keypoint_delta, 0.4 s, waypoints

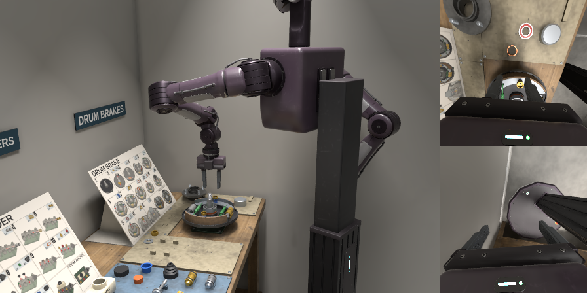R 447 775 1501, 1 100 1, 3 1 -100, 110. L -44 521 1488, 0 100 0, 97 0 -24, 47. Base. Camera 1502, 0 24 97, 100 2 0

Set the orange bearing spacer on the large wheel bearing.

R501500500499500500499501500 L504561554500500501500500501 B500500500
